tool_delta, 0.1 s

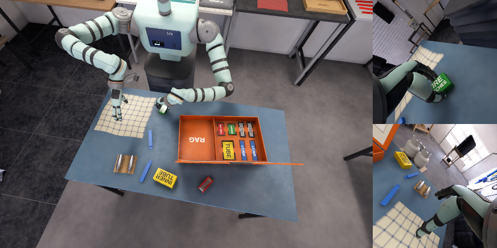R -283 689 458, 0 100 0, -17 0 -99, 81, tips 13 -10 103, 18 89 104, 3 90 105. L -118 859 591, 0 100 0, 92 0 -38, 33, tips 13 -15 104, 17 -60 105, 4 -61 105. Base. Camera 879, 2 87 49, 100 -2 0

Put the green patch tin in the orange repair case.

R500500500 L500500478500500500485t501481496i500513497m500507498 B500500500
